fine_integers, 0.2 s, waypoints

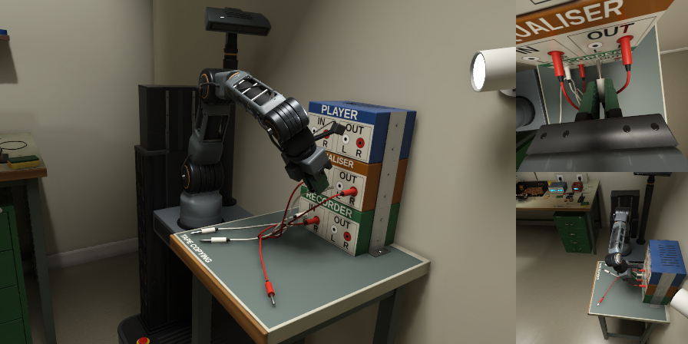R 518 62 171, 2 57 -82, 100 -2 1, 12. Base. Camera 1089 -533 431, -77 57 -28, 58 81 6
51835,6230,17134,-18961,-18576,-6058,1216,0,0,0

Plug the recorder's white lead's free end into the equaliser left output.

51804,6798,17133,-18959,-18583,-6071,20,-2,0,-3
